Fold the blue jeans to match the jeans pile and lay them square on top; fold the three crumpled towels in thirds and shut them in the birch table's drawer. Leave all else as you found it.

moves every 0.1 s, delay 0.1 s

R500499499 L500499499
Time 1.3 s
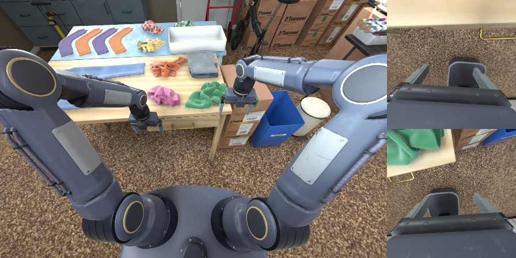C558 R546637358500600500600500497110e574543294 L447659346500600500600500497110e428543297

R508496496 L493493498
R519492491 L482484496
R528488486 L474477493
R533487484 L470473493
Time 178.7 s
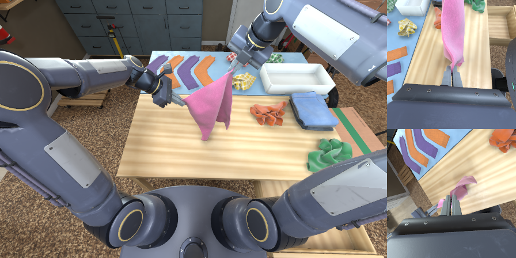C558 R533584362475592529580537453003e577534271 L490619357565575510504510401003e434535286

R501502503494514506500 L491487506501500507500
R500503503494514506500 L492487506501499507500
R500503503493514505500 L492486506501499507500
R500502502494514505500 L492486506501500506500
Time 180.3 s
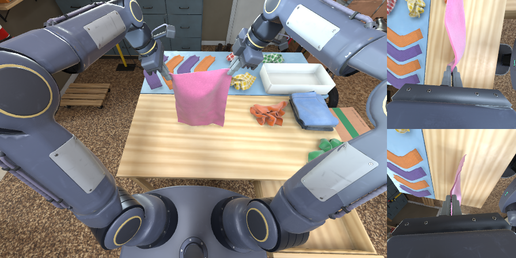C558 R533590367466592519508523403003e575537281 L477596368533593516500516401003e440533283

R498502502495510504500 L496489504501500505500
R498503501496509504500 L497490504501500505500
R499501499498505502500 L498493502
R500500499
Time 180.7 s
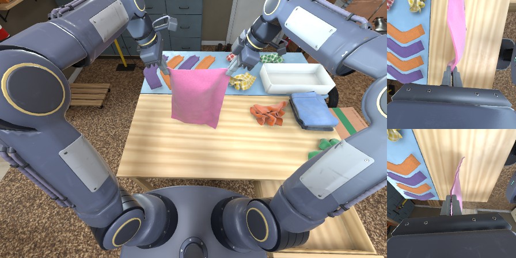C558 R532592369463591518494517402003e575537282 L476592371526595516499517401003e444533284

R500499499500501500500
hold
hold
hold
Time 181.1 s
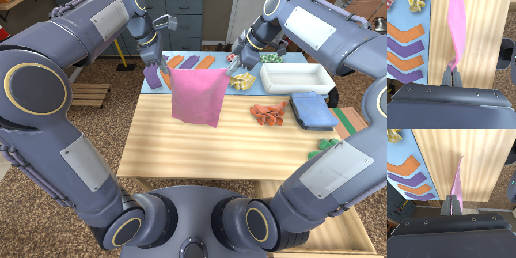C558 R532592369464591518493517402003e575537282 L476592371526595516499517401003e444534284

hold
hold
hold
hold
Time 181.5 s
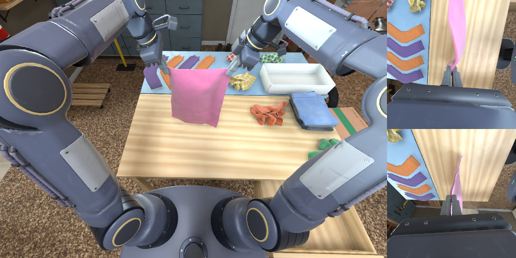C558 R532592369464591518493517402003e575537282 L476592371526595516499517401003e444534284

hold
hold
hold
hold
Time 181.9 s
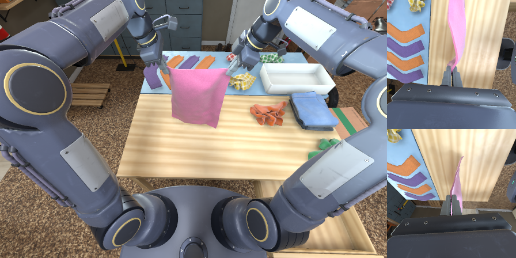C558 R532592369464591518493517402003e575537282 L476592371526595516499517401003e444534284

hold
hold
hold
hold
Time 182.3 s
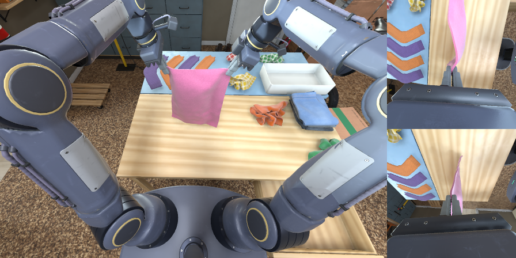C558 R532592369464591518493517402003e575537282 L476592371526595516499517401003e444534284

hold
hold
hold
hold
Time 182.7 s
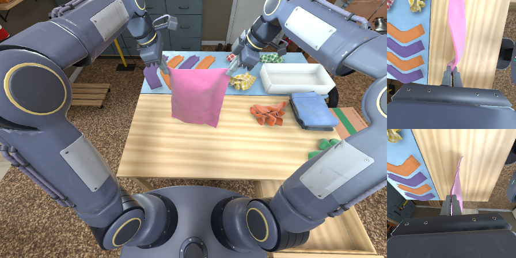C558 R532592369464591518493517402003e575537282 L476592371526595516499517401003e444534284

R500499509503500499500 L499499509503500500500
R501499520505501498500 L499499520506499501500
R501500525506502498500 L499500525507499501500
R502499526507502498500 L500499525507499501500
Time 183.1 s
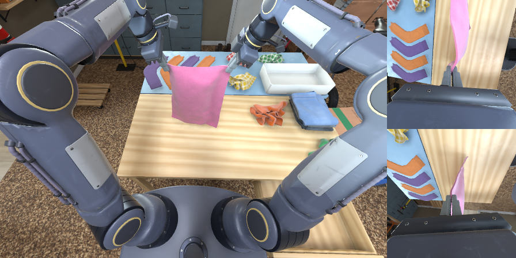C558 R532592374466591523492521403003e574538285 L475592377525594521500522402003e445534286

R502499525507501498500 L499498524507499502500
R501499524508501498500 L499499524508499502500
R502499524508502498500 L500499524508499501500
R502500524507502498500 L500500524508499501500
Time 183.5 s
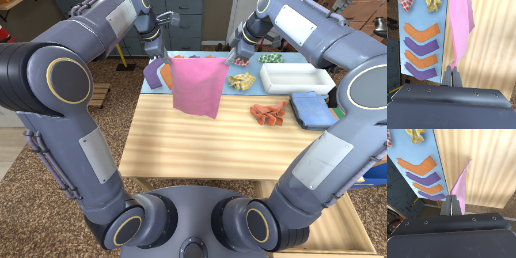C558 R533592386469589533492532406003e572540290 L475592388523592531500532405003e448536291

R502504525507501498500 L499505525507499501500
R501511525506501499500 L500511525506499500500
R501516518505501500500 L500516519505499499500
R501520510504501500500 L499520510505500500500
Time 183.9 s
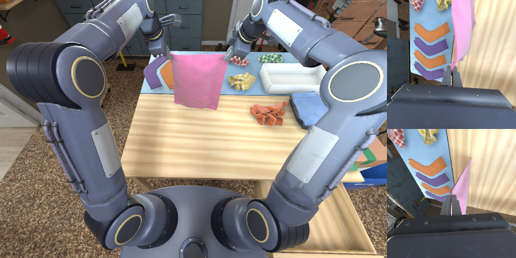C558 R534596397471587541490540409003e569543296 L475596399522589540501541409003e450539297

R500522496503500500500 L500522496503500500500
R499524485 L499524485
R499523480 L499523479
R500522479 L499521479e499494489
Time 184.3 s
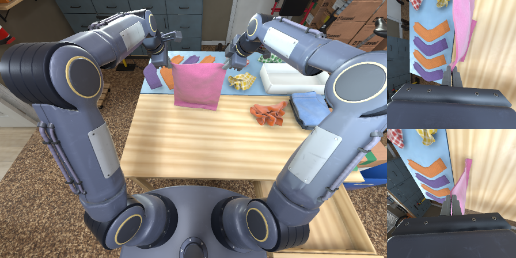C558 R534606395471585544490543410003e571543295 L475606397522588543502544410003e449539296

R500521478 L499521478
R500519476 L500519476
R499518474 L499518474
R499518473 L499518473
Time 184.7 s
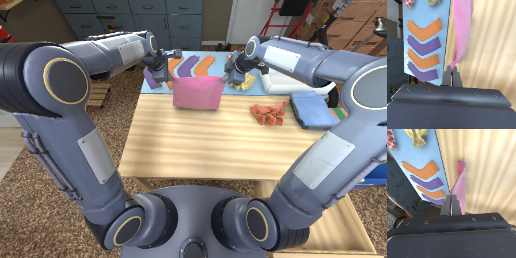C558 R534616385471585544490543410003e573540289 L475615387522588543502544410003e447536291

R499517473 L499517473
R499517473 L499517474
R499517474499500500500 L499517474
R499517474 L499518473499500500500
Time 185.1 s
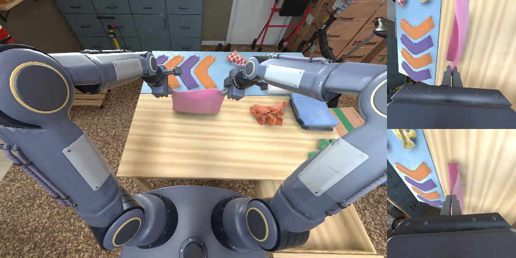C558 R533624374471585544490543410003e575538283 L474624376522588543502544410003e444534285

R499518474499500500500 L499518473498500500500
R499518474498500500500 L499518474498500500500
R499518474 L499518474498500500500
R499518474498500500500 L499518474498501500500
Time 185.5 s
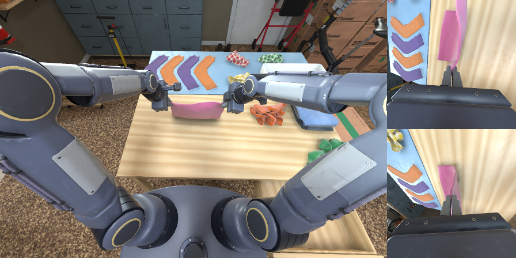C558 R533632363471586542490541409003e575537279 L474632365522589541502542409003e442533281

R499518474498499500500 L499518474498501500500
R499517475498499500500 L498517475498500500500
R499517475498500500500 L499517476498500501500
R499517475498500500500 L499517476498500501500
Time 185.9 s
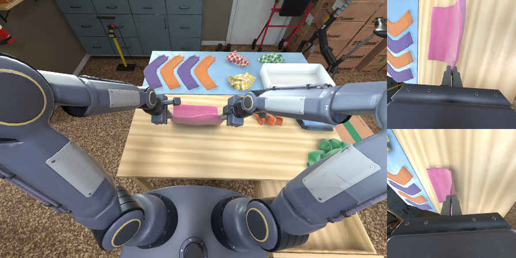C558 R533640352471587539491538408003e576536277 L473640354522590538501539408003e441532280

R499517476498499500500 L499517476497500500500
R499516477497499500500 L499516476497501500500
R499516478496500500500 L500516477497501500500
R499516477496500500500 L499516477497500500500
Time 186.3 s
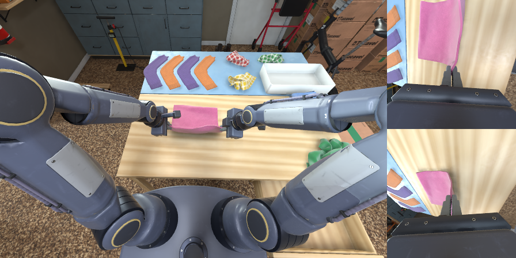C558 R532648342471589535492535407003e575536277 L473648344522591534500535406003e441532280

R500515478497499500500 L499515478496500500500
R500515479497499500500 L499515479496501500500
R499514480496500500500 L499514480497501500500
R499513480496500500500 L499514480497500500500
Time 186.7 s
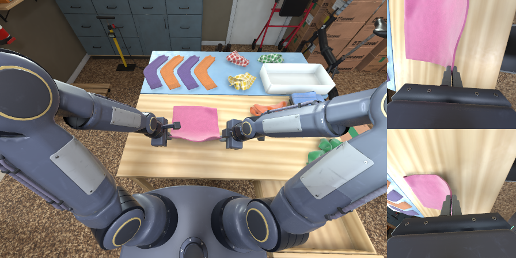C558 R532655333470590531492530405003e575536279 L473655335522593529500530405003e441533282

R499513480497499500500 L500513480497500500500
R500513482497499500500 L500512482497500500500
R500508489 L499507489
hold
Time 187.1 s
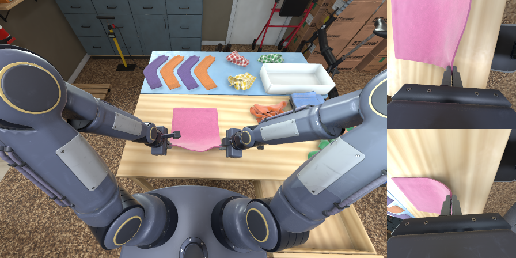C558 R532660326470592527493526404003e574537283 L473660328522594526500527404003e442534285

L500500499
hold
hold
L500499499
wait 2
R500499500 L500499500499500500500
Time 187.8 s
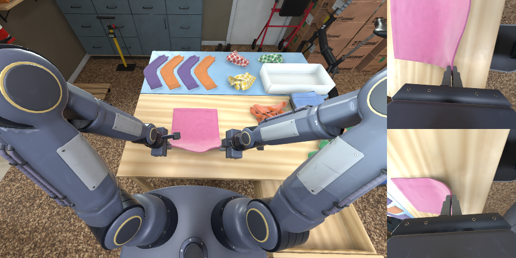C558 R532661325470592526493525403003e574537283 L473661327522594525500526403003e442534285

R500498505497500500500e507504503 L498498506496501500500
R500497512493499500500e511507507 L497496512492501501500e500503506
R501497516490499500500e510509511 L497497516490501501500e503504510
R501497517490499500500e508510514 L498497517490501500500
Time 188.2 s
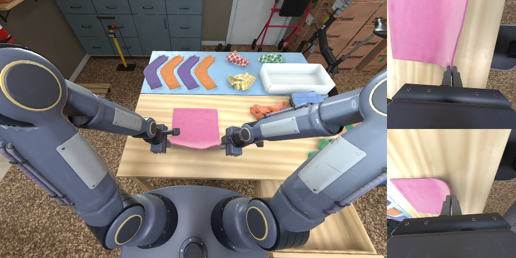C558 R532660328470593521494520402003e576539285 L472660330521596519499520402003e441535287

R500498517490498500500 L498498517489501500500
R500499517489498501500 L498500517489501501500
R501501518488498501500 L498502518488501501500
R501503519488498500500 L499503519487502500500
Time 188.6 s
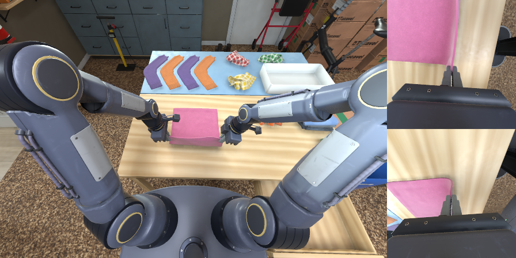C558 R532659336469595505496504400003e579544291 L471659338521598503497504400003e443538294

R501506520487498500500 L500506520487502500500
R500508519487498501500 L500509519487501500500
R501510519486498501500 L500510519487501500500
R501511517487498500500 L500510518487501501500
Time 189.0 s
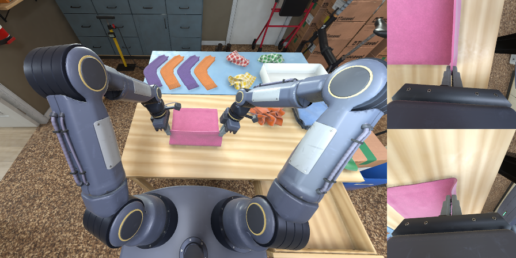C558 R532662345468594485499484401003e579552304 L471662347520596482495483402003e446546307

R500512516487498500500 L499511516487501501500
R500512515487498500500 L500513515487501500500
R500513514487498501500 L500514514487501500500
R500514513488498501500 L501514513487502500500
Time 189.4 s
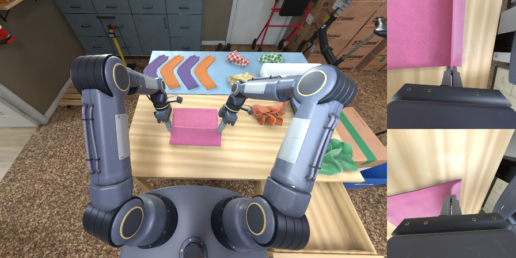C558 R533667352469588465502464407003e575565317 L471667354519591463493464407003e449559320

R501514512489498500500 L501514511489501500500
R500514510490498500500 L500514510490501500500
R500513508491499501500 L500513509491501500500
R500512507493499501500 L500513507492501500500
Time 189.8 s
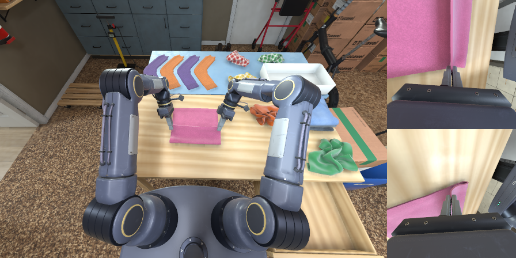C558 R533674358469581449505448415003e571580327 L471674360518583447491448415003e452575330

R500508504496499500500 L500508503
L500502500499500500500
hold
hold
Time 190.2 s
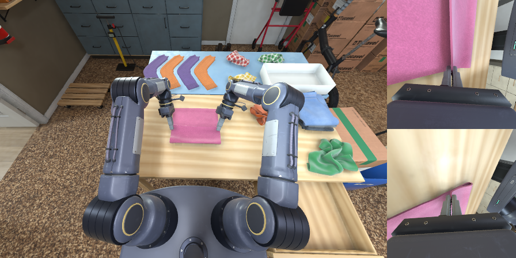C558 R533677360469577443507442418003e569588330 L471678362517579441491441419003e453584334

R500499500500500500519 L500499499500500500519
R500497501 L499497501
R501496502 L499495502
L500496501
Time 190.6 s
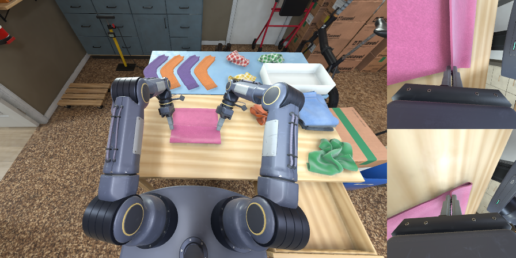C558 R533677360469577444507443418003e568588330 L471677362517579441491441419003e453584334

R500499499499500500500 L500498500
hold
hold
hold
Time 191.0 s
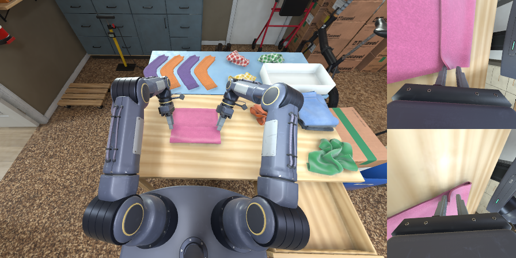C558 R533676361469576443507442419022e568589330 L471676363517579441491441420022e453584334

hold
R500495509504500498503 L500495509504500501504
R500491519508500495508 L501491519508500502509
R500491524510500493500 L501491523510500503500
R500493525512500493515 L501493525512499504515e510496498
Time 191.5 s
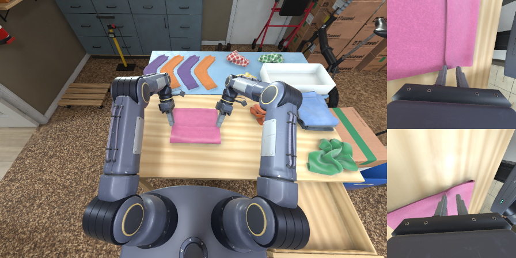C558 R533674365472580447505446416022e566587330 L471674367516582445492446416022e453583334

R499494527514499492500 L501494527515500505500
R500494528515499491505 L502495528516500505505
R499496529516500491500 L502497528516500506500
R499500528515500491500 L502499527516500506500
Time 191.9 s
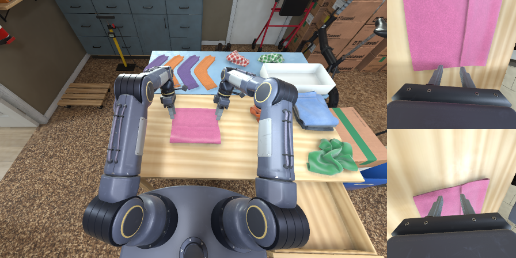C558 R533672379484593467499467406042e560583330 L472672381509594466496467406042e457580332

R499503528514500492500 L502502526515500505500
R500506528512500493500 L500506524512501504500
R499508526511500494500 L501509522511501503500
R499509522510500495500 L501509518510500503500
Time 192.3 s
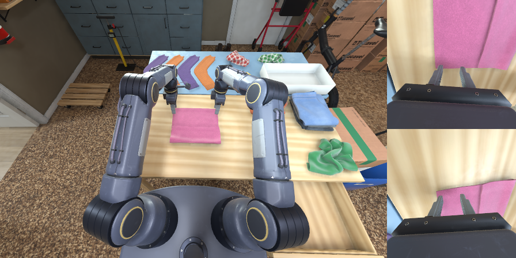C558 R533674392496599486496486401042e554583330 L473674393502599486496486401042e461579331

R500505513506500497500 L501505509
L500501502
L499499499501500500500
hold
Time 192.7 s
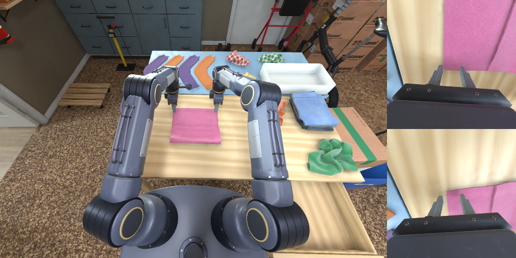C558 R533676397500600493496493400042e551586331 L473676397500600493497493400042e463581332

L500499499
R500500499 L500500500
R500504498 L500504501
R500508498e502509503 L500507502
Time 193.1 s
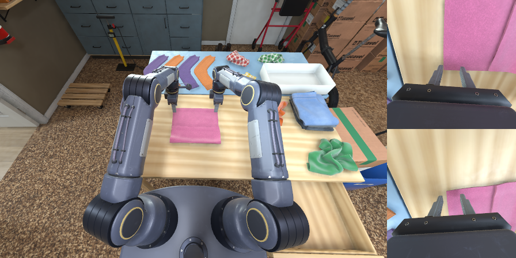C558 R533676397500600493496493400042e551585331 L473676397500600494497494400042e463581332

R500509498500499500500e502509503 L499509502
R500508498e500508503 L499508502499500500500
Re499505502 L500505501
L500501499
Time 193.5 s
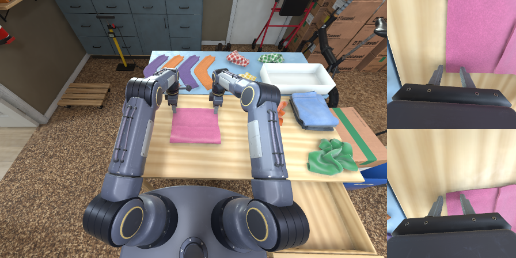C558 R533680397500600493497493400042e551588332 L473680399500600493497493400042e463585333

R500499499
hold
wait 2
R500500498 L500500499
R500501498 L500501499
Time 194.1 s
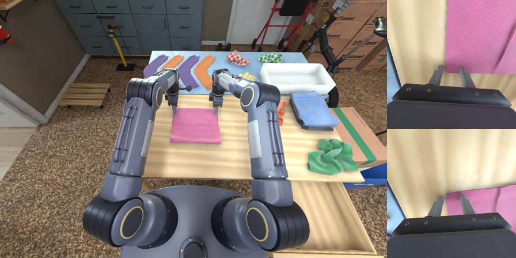C558 R533680397500600493497493400042e551588332 L473680398500600493497493400042e463585333

R500502499 L499502499
R500503499 L499503499
R500503499 L500503498
R500503499 L500503498
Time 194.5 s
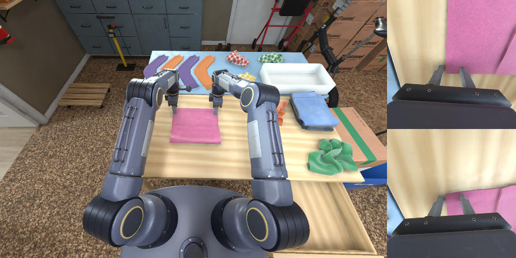C558 R533681397500600493497493400042e551588332 L473681399500600493497493400042e463586334

R500503499500500500495 L500503498500500500495
hold
hold
hold
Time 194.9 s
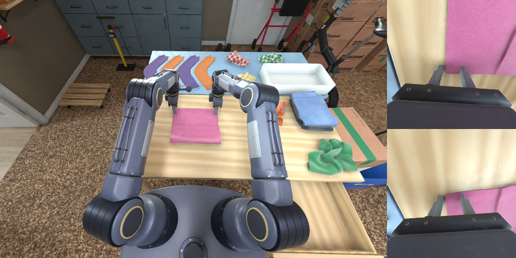C558 R533682397500600493497493400042e551589333 L473682399500600493497493400039e463586334

R500502498
R500502498500500500497 L500502498
L500502498500500500497
L500502498500500500509
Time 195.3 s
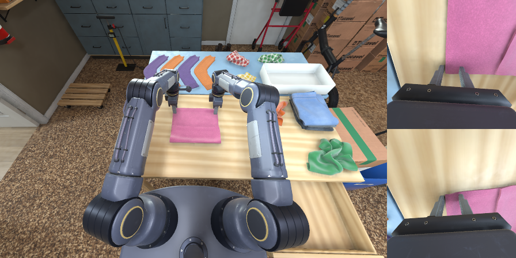C558 R533682397500600493497493400036e551589332 L473681399500600493497493400038e463586334

R500502498500500500496 L500502498500500500496
R500502497499500500500 L500502497499500500500
R500502496498500500494 L500502496498500500490
R500502495 L500502495
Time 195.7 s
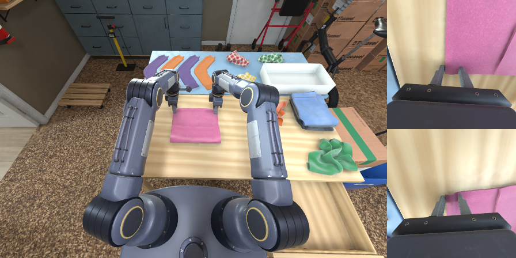C558 R533681397500600492497492400031e551589332 L473681399500600493497493400036e463586334

R500502495499500500495 L500503494498500500490
R500502494498500499500 L500502493498500501493
R500502495498501499495 L500502494498500501490
R500503495 L500502494
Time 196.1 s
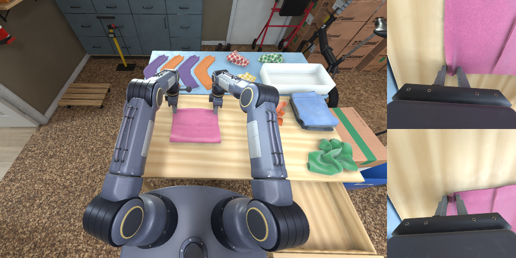C558 R533681395500599490497490401021e551589332 L473681397499600490497490401027e463586334

R500502495499500500494 L500503494498500500490
R500502494498500500500 L500503493498500500490
R500503496498500500497 L499502495498500500492
R500502496498500500500 L499502495498500500500
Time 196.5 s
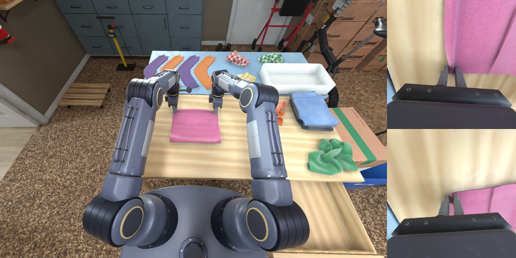C558 R533681394500599488496488401010e551589332 L473681396499599489497489401015e463586334

R500502496 L499502495498500500491
R500503496 L500503495499500500491
L500502498500500500495
hold
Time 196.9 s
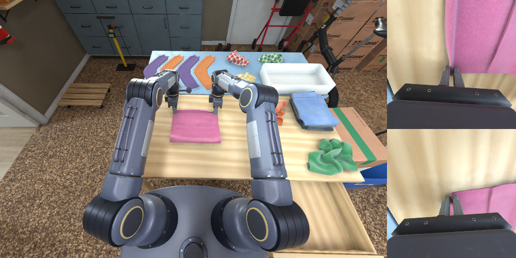C558 R533681393500599486496486401008e551589332 L473681395499599487497487401008e463586334

R500502498
L500503498
hold
R500503497
L500502499
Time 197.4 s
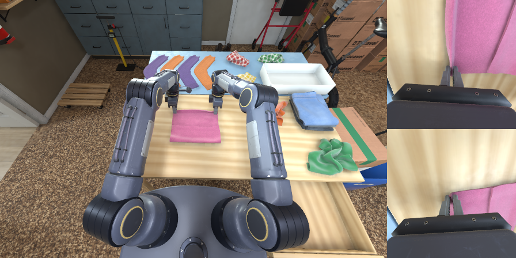C558 R533681393500599486496486401008e551590333 L473681395500599487497487401006e463586334

hold
hold
R500502498 L500503498
hold
L500502498
R500503497
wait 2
R500502498
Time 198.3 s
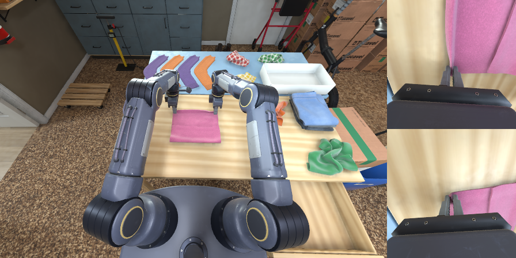C558 R533681393500599486496486401008e551589332 L473681395499599487497487401006e463586334

hold
L500503499
R500503498
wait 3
L500502498
hold
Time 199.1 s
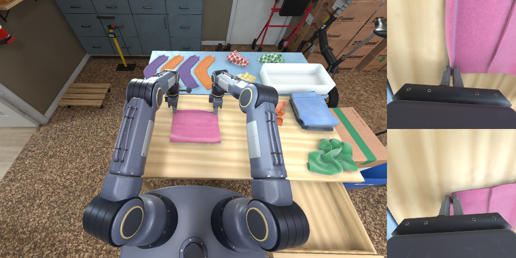C558 R533681393500599486496486401008e551590333 L473681395499599487497486401006e463586334

hold
hold
R500502498
L500503499
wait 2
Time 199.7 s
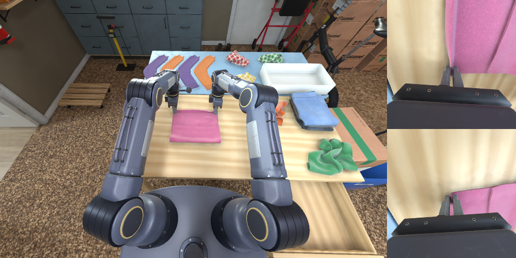C558 R533681393500599486496486401008e551590333 L473681395499599487497486401006e463586334

R500503498
L500502499
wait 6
L500503498
hold
L500502499
R500502498
hold
hold
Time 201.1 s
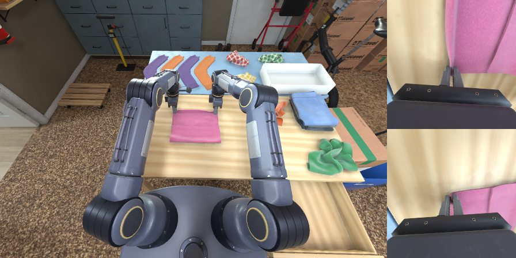C558 R533681393500599486496486401008e551590333 L473681395500599487497487401006e463586334

R500503498
hold
L500503498
hold
hold
L500502499
hold
R500502498
L500503498
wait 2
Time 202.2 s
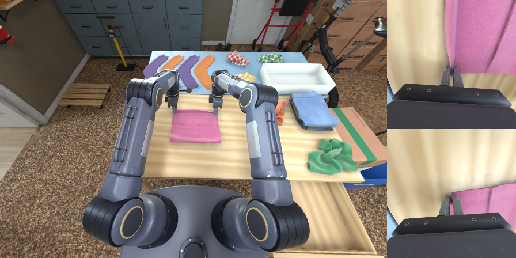C558 R533681393500599486496486401008e551590333 L473681395500599487497487401006e463586334

hold
hold
Le509505501
Le516506500
R500503498 Le516506499
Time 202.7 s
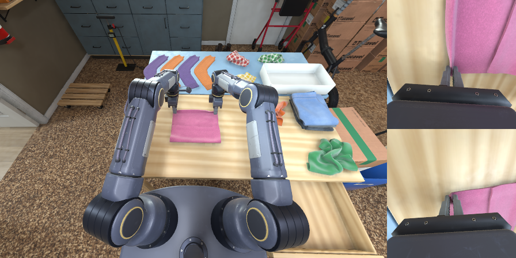C558 R533681393500599486496486401008e551589333 L473681395500599487497487401006e464586334

R500502497 L500502498e514505499
R500496495501500500500 L500496496502500500500e512495496
R500489493503500500500 L500489494503500500500e506484492
R500484491505499500500 L501484492504501500500
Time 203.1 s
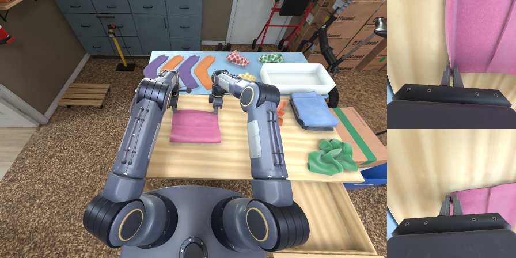C558 R533680392500599487496487401007e551588332 L473680394500599488497488401005e470585332

R500482490506499500500 L501482491505500500500
R500482489506500500500 L500482490506500500500
R500482488506500500500 L500483489506500500500
R500484486507500500500 L500484487507500500500
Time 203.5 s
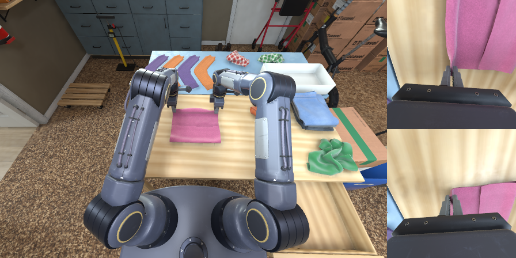C558 R533673388500600496497496400006e553575327 L473673390500600496496496400005e471573326

R500484485509500500500 L500484485509500500500
R500485483510500500500 L500484483510500500500
R499487481510500499500 L499486481510500500500
R499489480510500499500 L499489480510500500500
